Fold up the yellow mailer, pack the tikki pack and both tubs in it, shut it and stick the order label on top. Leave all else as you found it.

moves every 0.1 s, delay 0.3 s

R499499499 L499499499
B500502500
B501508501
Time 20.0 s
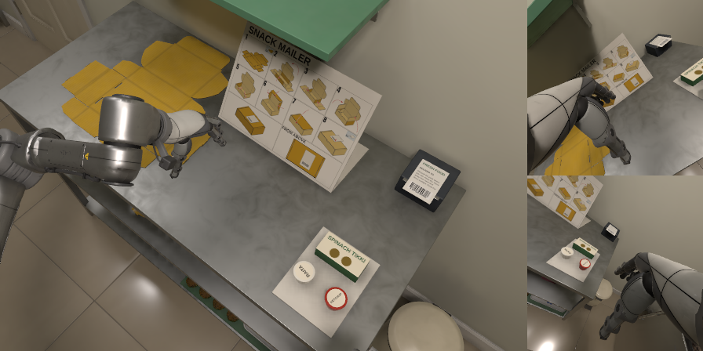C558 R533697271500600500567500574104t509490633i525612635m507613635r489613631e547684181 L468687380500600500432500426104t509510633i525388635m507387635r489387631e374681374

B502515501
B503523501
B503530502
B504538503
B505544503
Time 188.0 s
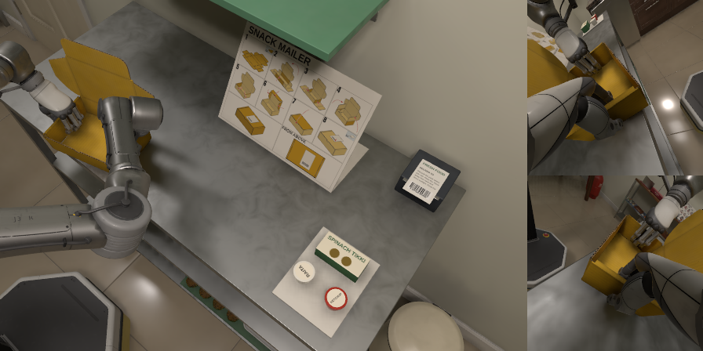C558 R408752425507600496410508543004t517542633i523561634m506562635r489562632e436676336 L356750450492600504410491543005t517458632i525437634m506436634r489436630e252693449

Rm500496499 Lt496479491
Lt496479491i497515494m499507497r500502499
R501501498 L500501500500501500500t496478491i497515494
R501501495500504500500 L503501502500504500500t496478491
R502501491500507500500 L506501504501506500500t495478491
R502501489499508500500 L508502505501507500500t495478490
R502501489499508500500e504499489 L509501504500508500500t495478490m500507497
R502501490500509499500 L509501505500508500500t494478490r500501500
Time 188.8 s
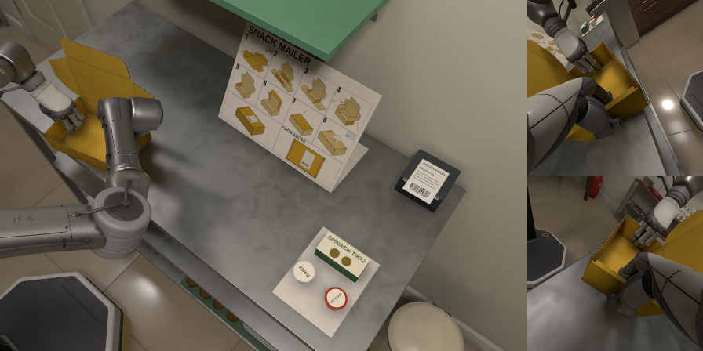C558 R408752425507600497411508545004t517542633i523561634m506562635r489562632e436676335 L357751450493600504411492545004t517458632i525438634m506437634r489437630e253692450

R501501490500509499500 L509501505500508500500t494478491
R501501490499508500500 L509501504500508501500t493478491
R501501491499508500500 L508501504500507501500t493478491r500502500
R501501494 L505501503500505500500t493478490
R500501497500502500500 Lt492478490
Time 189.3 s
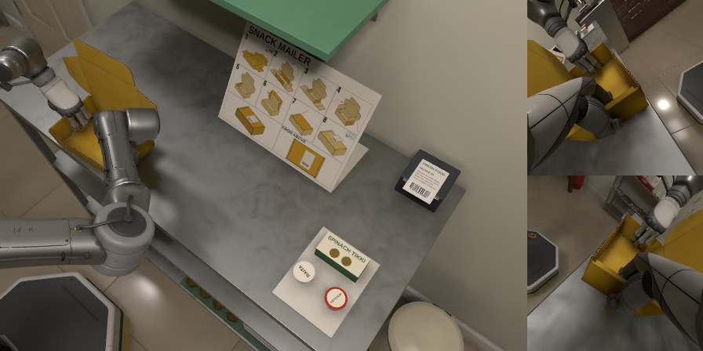C558 R409752420507600495419508557004t517542633i523562634m506562635r489562632e438677327 L362751453494600505418492557004t517458632i525438634m506437634r489437630e260689453

R500501498 Lt492478490i498515494m500508497r500503499
Lt492478491
Lt491478490 B500499500
Lt491478490 B500491500
Lt491478490 B500476500
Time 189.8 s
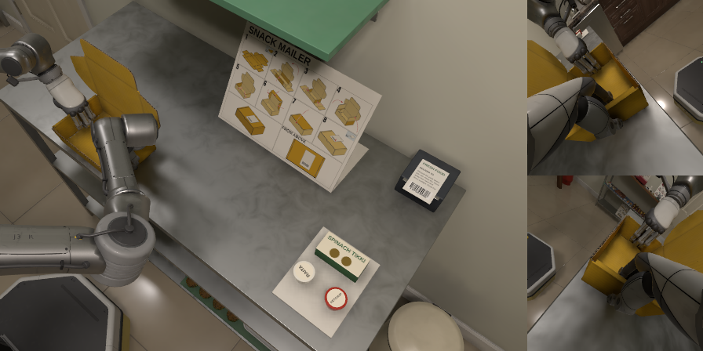C558 R409752418506600495423508563004t517542633i523562634m506562635r489562632e438677323 L364751454494600505423492563004t517458632i525438635m506437634r489437631e265688455

Lt491478490 B500461500
Lt491478490 B500453500
Lt491477490 B500452500
Lt491477490m499507496 B500458500
Rt504527487i499483493 Lt491477490i497514495 B500470500
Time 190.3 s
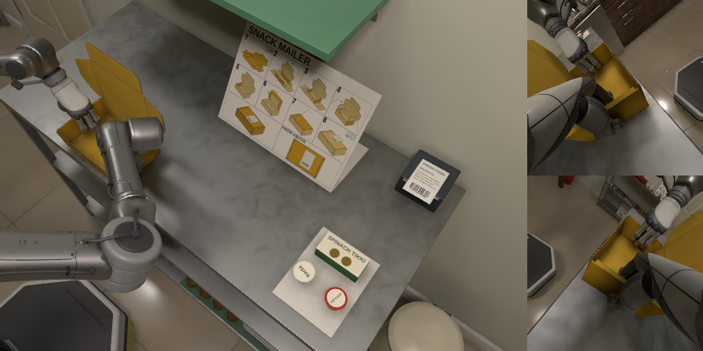C558 R415752413507600495423509563004t517542633i523562634m506562635r489562632e446677317 L370751450494600505423492563004t517458632i525439634m507438634r489438631e272688449

Lt491477490 B500487500
Rt504527487i498484493 Lt491477490
Rt504528487 Lt491477490i498514494m500508496
Lt491477490
Lt491477490
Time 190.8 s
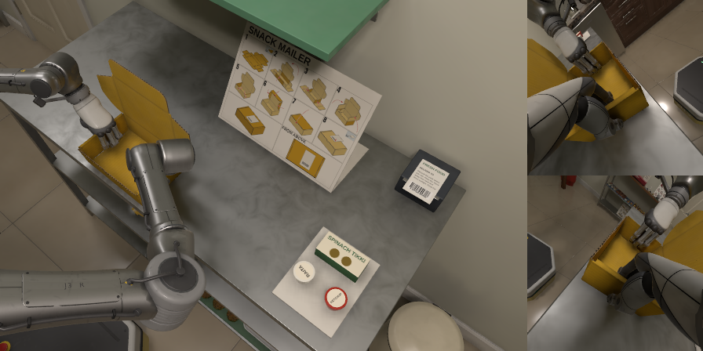C558 R432752400506600496423507563004t517542632i525562634m506563635r489562632e460677306 L387751436493600506423491563004t517459632i525439635m506438634r489438630e286688437

Lt491477490
Rt504527487m499495499 L500501498t491477490
Lt491477490
Lt491477490
Lt491477490
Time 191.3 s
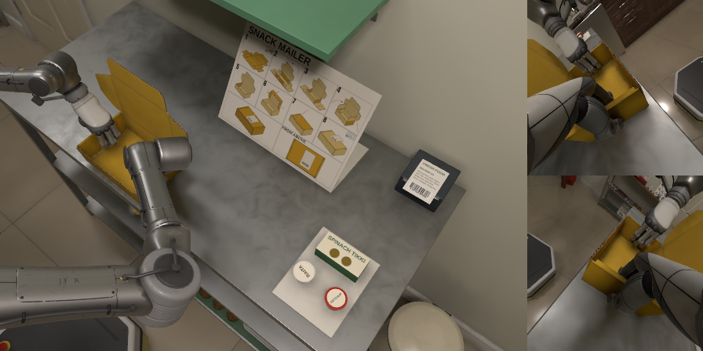C558 R431752401506600495423508563004t517542633i524562634m506563635r489563632e460677306 L386751437493600505423492563004t517459632i525439635m507438633r489438630e286688437

R500499499500500500500t503521491i499487494m500497499r500497499 L500499499t491477490
Rt501507498i500496499m500499500r500499500 Lt491477490
Rt500499500i499500500m500501500r500501500 Lt491477490
Ri499501500 Lt491477490
Rm500501500r500501500 Lt491477490
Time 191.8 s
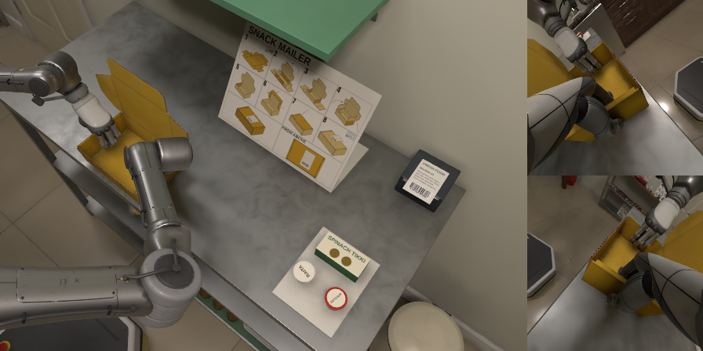C558 R431752401506600495422508563004t517542633i525562634m506563635r489563632e460677306 L386751437493600505423491563004t517459632i525439635m507438633r489438630e286688437

Rt500500499i500501500m500501500r500501500 Lt491477490
Rt500498500i500503500m500503500r500503500 Lt491477490
Rt499492500i500508500m500508500r500508500 Lt491477490
Rt498488501i501514500m500511500r500509499 Lt491477490
Rt498489501i501515500m501513500r500509499 Lt491477490
Rt499493501i501513501m501511500 Lt491477490m499508496
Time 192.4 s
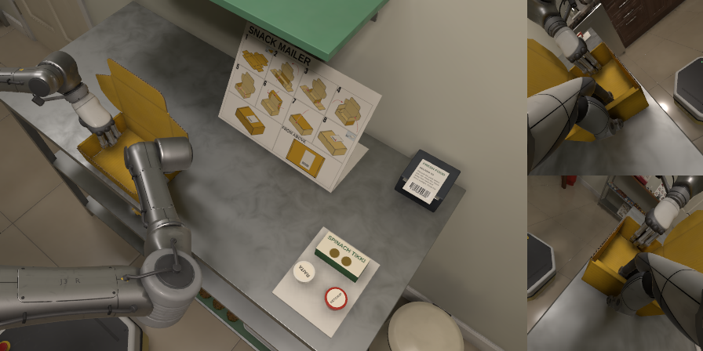C558 R431752401506600495423508563011t517539633i524566635m506566635r489566632e460677306 L386751437493600505423491563004t517459632i525439635m507438633r489438630e286688437

Ri501509501m501508500 Lt491477490
R498497500m501504500 Lt491477490
R498477500m500499500 Lt491477490m500509495
R501455499i500498500m500495500 Lt491477490
R510450494496500502500i500493500m499495500 Lt491477490m500509496
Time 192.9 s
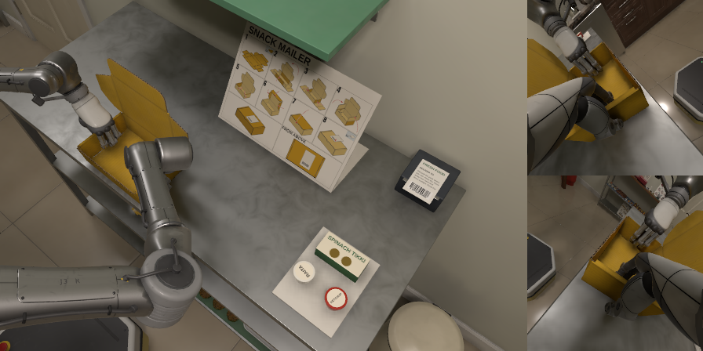C558 R431752401506600495423508563038t515526634i525580635m507581635r489576631e460677306 L386750437493600505423491563004t517459632i525439635m506438633r489438630e286688437

R518458491492500505500i500492500m500496501 Lt491477490
R514479493 Lt491477490
R505498497497500502500 Lt491477490
R499507499 Lt491477490
R499508500 Lt491477490
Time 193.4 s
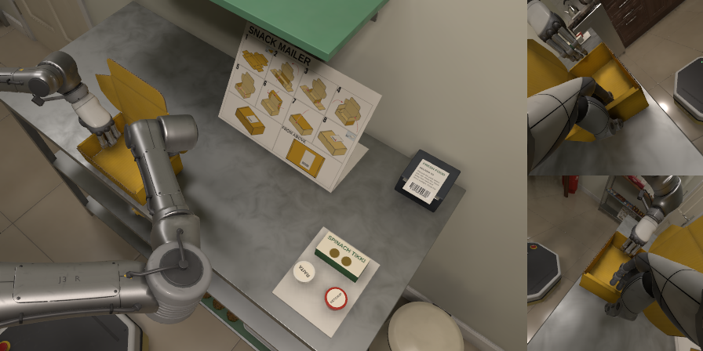C558 R434733399503599490422509562036t514526634i525578635m506577635r489576631e466667305 L386750437493600505423491563004t517459632i525439635m507438634r489438630e286688437

R500508499 Lt491477490r501502500
R500509498 Lt491477490
Ri499500500m499502501 L499500500t491477490
R500504498499499499500t500498500i499502500m499506502r500503501 Lt491477490m499509495
R492486499500495498500m499507503 Lt491477490r500503499
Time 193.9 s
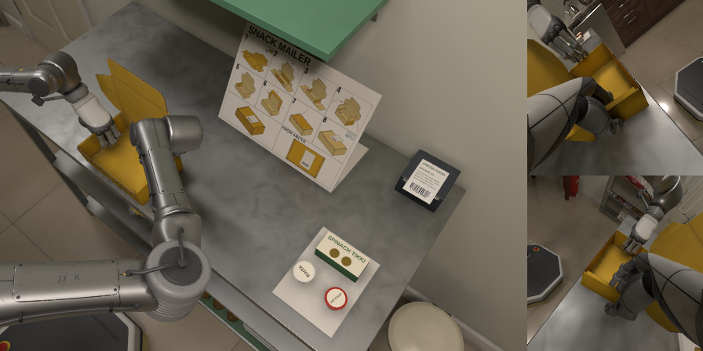C558 R435735399501599488422508562033t514526634i525576635m507574634r489576631e466667306 L386750437494600505423492563004t517459632i525439635m507438634r489438631e286688437

R480467501501491496500t500498500i500503500m500508503r499504501 Lt491477490
R462463505503483493500t499495500i500505500m500506501r500505500 Lt491477490
R448472506505476492500t500498500i500501500m500500499r500501500 Lt491477490
R442478507505474491500t499496500i500503500m500501499r500503500 Lt491477490
R442482509506473491500t500499500i500501500m500500499r500501500 Lt491477490
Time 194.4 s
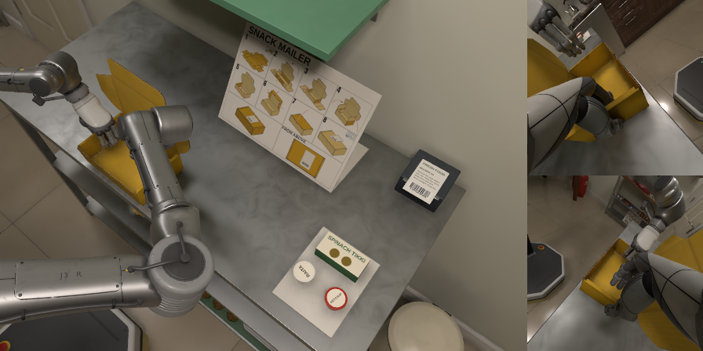C558 R430726399506599491417510554040t514524634i525579635m506581636r488579632e467665307 L386751437493600505423491563004t517459632i525439635m507438633r490438631e286688437

R443492513509472493500t499495500i500505500m500504500r500505500 Lt491477490
R445503517511472496500t499493500i500507500m500506500r500507500e480505539 Lt491477490
R447510519512472498500t499494500 Lt491477490
R448514521513472499500 Lt491477490
R450516522513473499500 Lt491477490
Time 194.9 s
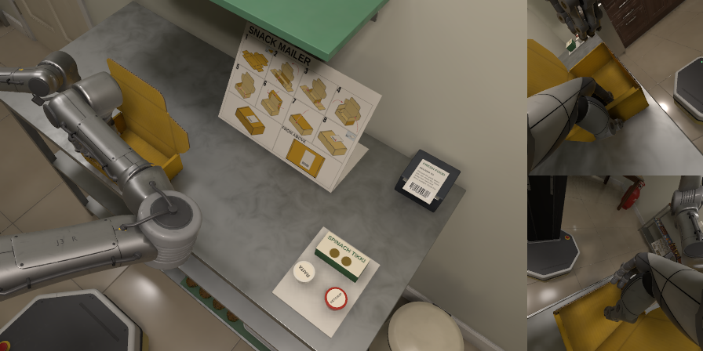C558 R400719406522597512403521509050t513518634i525584635m506584635r489585632e461663325 L386751437493600505423491563004t517459633i525439635m507439633r490438631e286688437

R453518520512474499500 Lt491477490
R464526515509482500500 Lt491477490
R479532510505491500500 Lt491477490
R491522504 Lt491477490
Lt491477490
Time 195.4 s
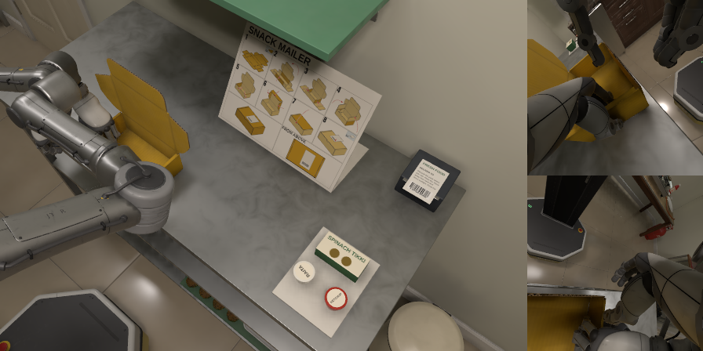C558 R373727419511590541410526466059t512513634i525589635m506588635r489589632e447668344 L386750437493600505423492563004t517459633i525439635m507438633r490438631e286688438

R501500498501500501500 Lt491477490
Lt491477490
Lt491477490
Lt491477490
Lt491477490
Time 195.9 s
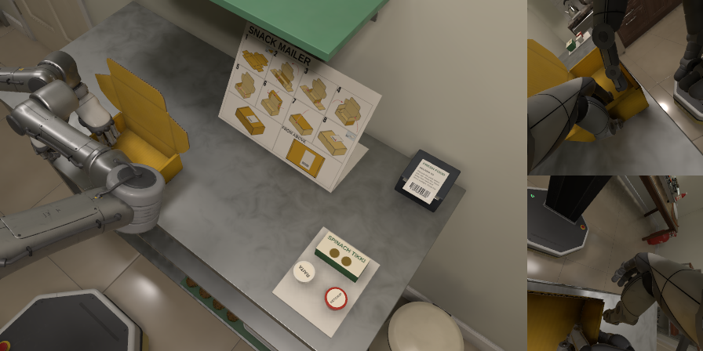C558 R369735422509589544411527463059t512513634i525589635m506588635r489589632e442673346 L385751437493600505423491563004t517459633i525439635m507439633r490438631e286688438

Lt491477490
R501500498 Lt491477490
Lt491477490i497513495
Lt491477490
Lt491477490
Lt491477490
Lt492482493i499509496m499506496r500502499
L500500499t493486495i500507497m499504498r499501500
Lt494489497i500505498m500503499
Lt495491498i499504499m500502500
Lt495493498i499503499
L500501499t496494498i499504499m500501500
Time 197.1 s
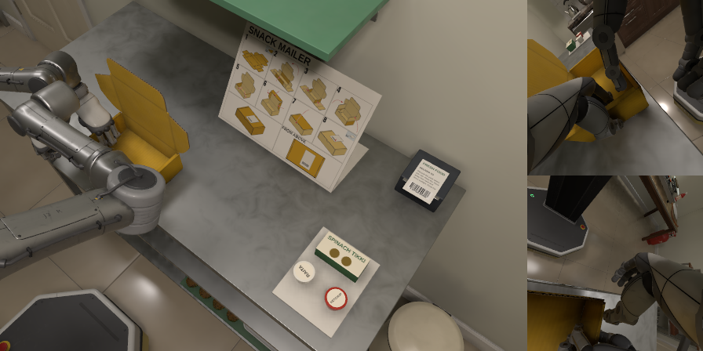C558 R370735422509589544411527463059t512513634i525589635m506588635r489589632e442673346 L385751437493600505423492563005t517459633i525438635m506438633r489438631e286688438

Lt496495498r500501500
R500501499 Lt496495499i499503499
R498506500 Lt496495499
R497509500 Lt497495499
R499509500 Lt497494498i500503499
R500509499 Lt497494498
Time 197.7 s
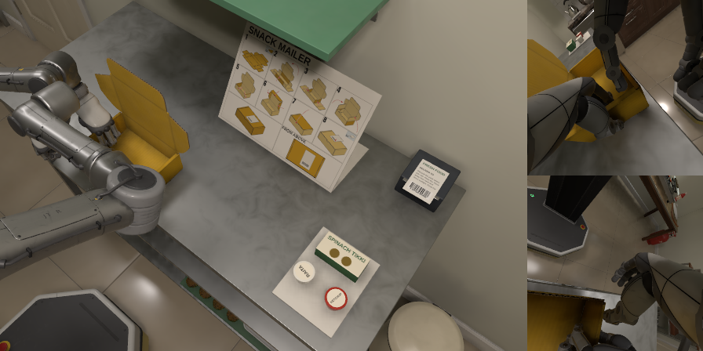C558 R370736422509589544411527463059t512513634i525589635m506588635r489589632e442673346 L386751437494600505423492563006t517460634i525438635m507438634r489438631e286688438

R500510499 Lt497495498
R501510499 Lt497495498
R502509500t501505500 Lt497495498
R502508501t501507500 Lt497495499
Rt501508500 Lt497495499
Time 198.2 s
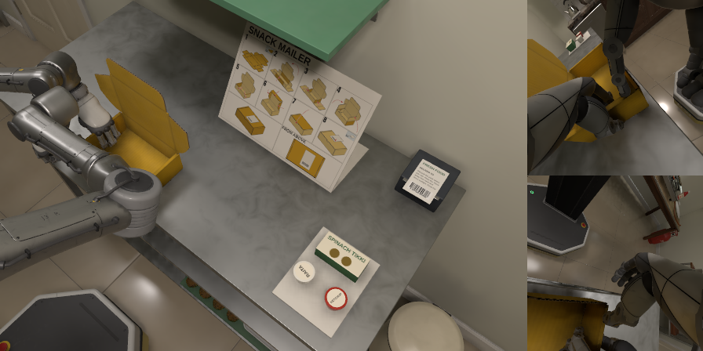C558 R369739422510589545412529463063t512509634i525589635m506588635r489589632e440675346 L385751437494600506423491563006t517460634i525438635m507438634r489438632e286688437

R502505500t501508500 Lt497495499
R502499500t501509501 Lt497495498
R502492499t502510501 Lt497495498
R503485497 Lt497495498
R504484495t500503500 Lt497495499
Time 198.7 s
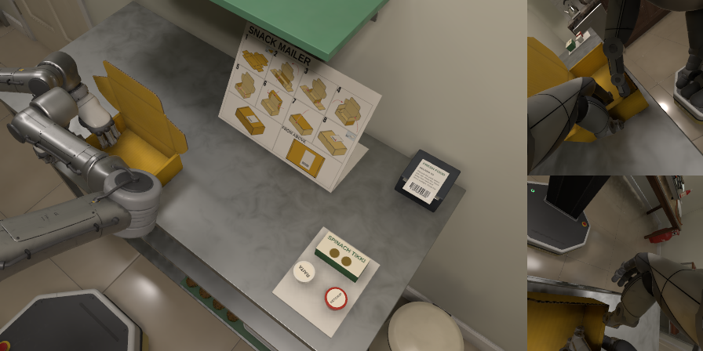C558 R369739422511588546412530463062t512510633i525589635m506588635r489589632e440676346 L386751437493600506423491563006t517461634i525438635m507438634r489438632e287688437

Rt499497500 Lt497495499
R500497498t499495500 Lt497495499
Lt497494498
Lt497494498
Lt497495498
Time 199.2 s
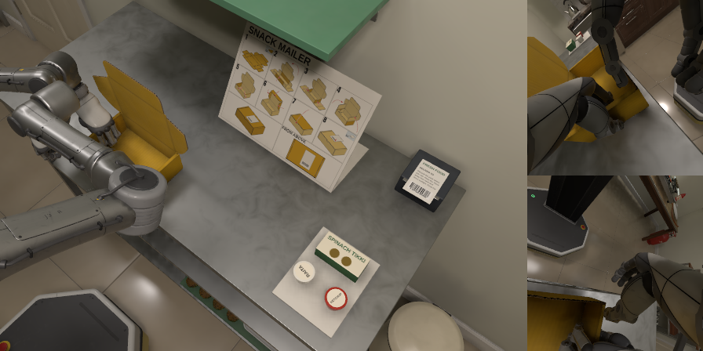C558 R370734421509589545411527463055t513518634i525589635m506588635r489589632e443673345 L386751437493600505423491563007t517461634i525438635m507438634r489438632e286688437

R502496497t500498499i500501500m500502500r500501500 Lt496492497i499504499m500502499
R516481488500504500500t499495499i500505500m500505500r500505500 Lt497482493i499509497m500505498r500503499
R532467478500510501500t499494500i500506500m500506500r500506500 Lt499473488i498515494m499507497r500504498
R546472470501519503500i500504500 Lt498472488m499508497
R554486467502526504500 Lt498473488
R557495466502530504500 Lt498473488
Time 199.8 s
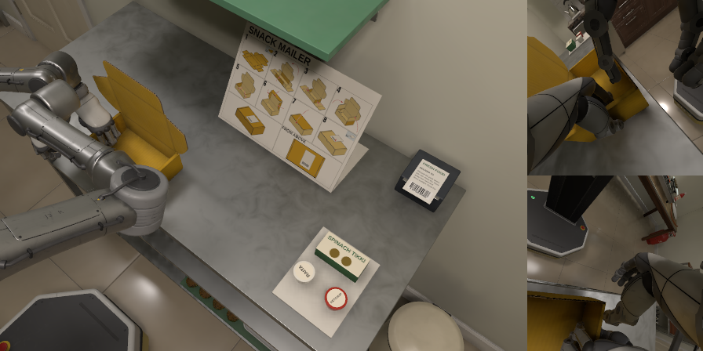C558 R373731419510589544410527465062t512512634i525590635m506590635r489591632e446671343 L385751438494600505423492563005t517460633i525438635m507438634r489438632e286688437

R557498466502531504500 Lt498479491i497511496m500505497r500502499
R557498467502531504500e514509428 Lt499493498i499504499m500502499r500501500
R557498467502531504500 L499495499t500501500i501500500m500499500r500499500
R557498467502532504500 L499476499i501500500
R557498468502532504500 L499456501t500500499i500499500m500499500r500499500
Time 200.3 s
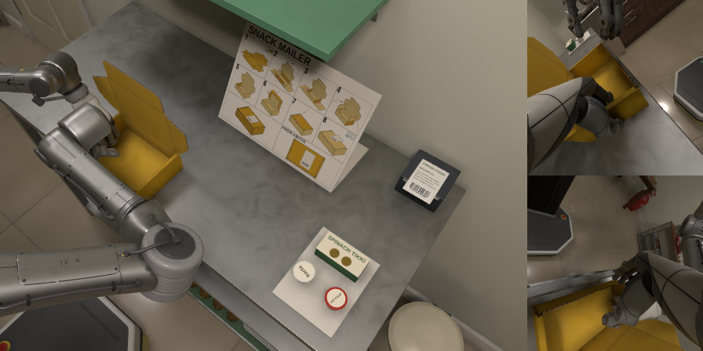C558 R398723404522589540402522504071t511507634i525594635m506594635r489595632e462671311 L386751437493600505423491563004t517459633i526439635m506439634r489439631e286688437

R558498469502531503500 L492453509496500503500t500500499m500499500r500499500
R560499472502530503500 L485463517493500506500t500502500i500497500m500497500r500497500
R561502477502529503500 L489482514494500505500t499508500i500493499m500494500r500491500
R563504481502528503500 L496499505t498512501i500490500m500490501r500489500
R564504482502527502500 L499508501t498511501i499490501m500491501r500490500
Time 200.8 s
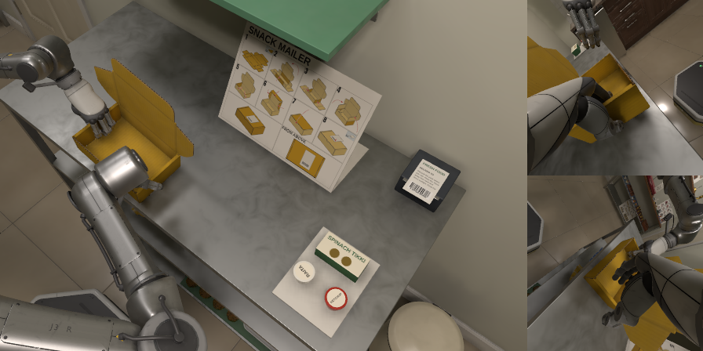C558 R433722385534591525423512563071t511507634i525594635m506594635r489595632e464672276 L384736439492600504423491563008t517461633i526437635m506436635r489437631e285681442

R565504483502526502500 L499509500i499494501r500495500
R565504483502526502500 L498508499
R565504483502527502500 L498507499m500499500
R565504483502527503500
R565504484502527503500 L499497500500499500500m500499500
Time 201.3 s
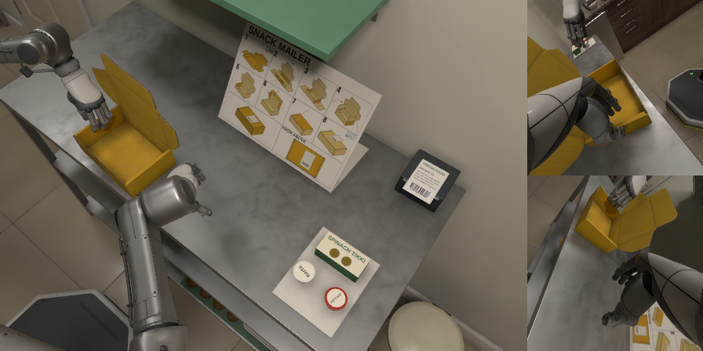C558 R467724374536593510463505593071t511507634i525594635m506594635r489595632e462669259 L382735442488599498423491564033t515474634i525425636m506425635r489424631e285679444

R565504484502527502500 L496480501501495499500t499503500i500496500m500496500r500496500
R565504483501526502500 L491465503501490498500t499507500i500492500m500493500r500493500
R564503483501526502500 L485470505501483498500t498510500i500490500m500490500r500490500
R564504483502527502500 L481485507501477497500t498511500i500490500m500489500r500489500
R564505483502526502500 L479493508502474497500i500492500m500492500r500492500
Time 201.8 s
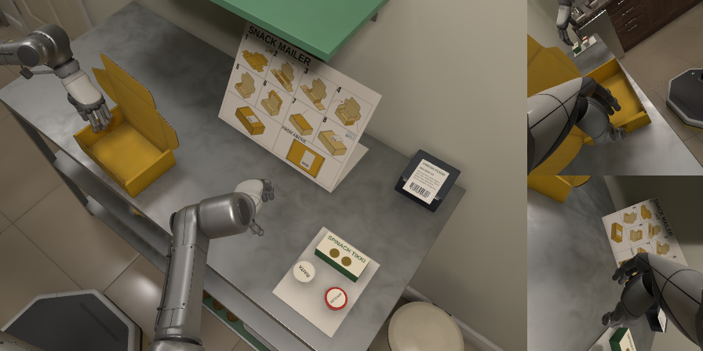C558 R502726365531595496512501599071t511507634i525594635m506594635r489595632e460670257 L381733442488599499421491561036t514476634i525423636m506423635r489423631e284679444

R562508482501524502500 L479494508502473497500
R552517480501517501500 L479494507502474496500
R538524479500509499500 L479495507502474496500
R520517486 L479494507502474497500
R505504494500501498500 L480494507502476497500
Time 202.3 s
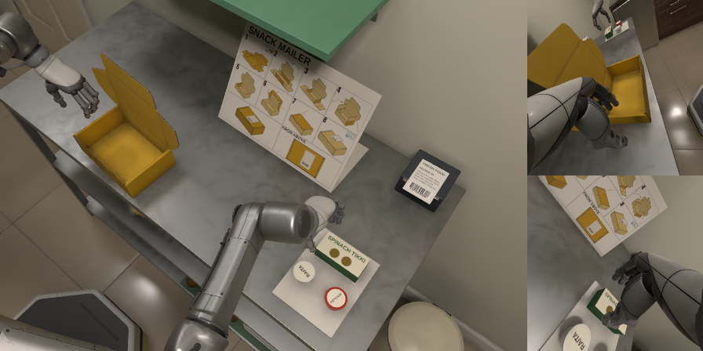C558 R537730355520597486556501583071t511507634i525594635m506594635r489595632e462673269 L373724446494600498403494523063t512488634i525409636m506410635r489409631e266679441

L487497504502485498500
hold
R500500500500500500500 L499500500500499500500
hold
hold
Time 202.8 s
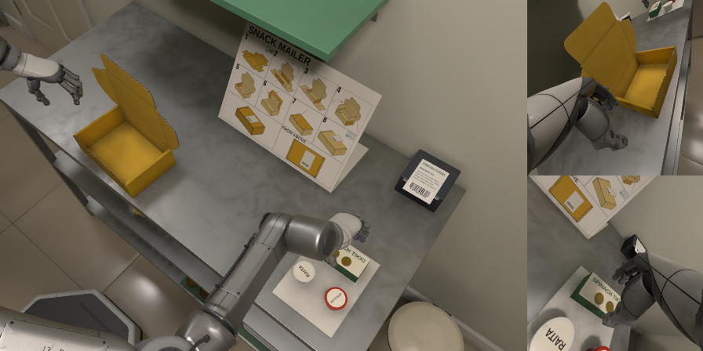C558 R547736349519597485562500578071t511507634i525594635m506594635r489595632e462675274 L364721450500600500402500482063t512489634i525409636m506409635r489409631e253684432

hold
R498498499
R497498500 L497500500
R497498500 L496500500
R498498500 L497500499
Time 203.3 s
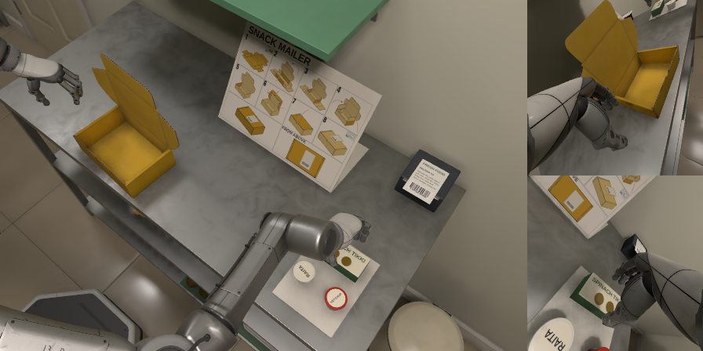C558 R548737349519597485562500578071t511507634i525594635m506594635r489595632e462675274 L364721450500600500402500481063t512489634i525409636m506409635r489409631e253685432

hold
hold
R499514501
R499528501500501500500
R499527501
